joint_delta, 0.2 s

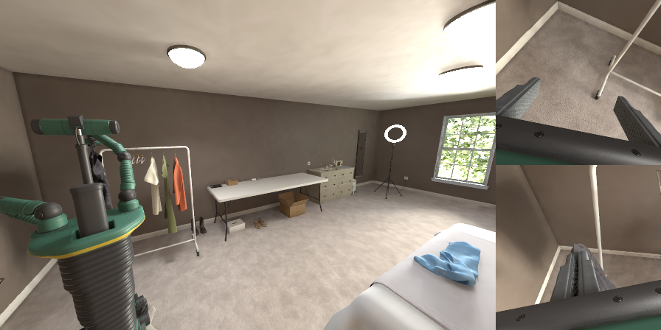R joints 27 26 97 52 113 -81 34, 574 -26 826, 82 9 -57, 12 -99 1, 4. L joints 49 75 34 140 0 -66 131, 454 219 114, 71 0 -71, 0 -100 0, 109. Torso joints 726. Base. Camera -1462 -77 916, 74 -66 -17, -67 -74 -2

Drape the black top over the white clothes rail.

R526496516511507505502499 L496501502505503490499500 B515525478
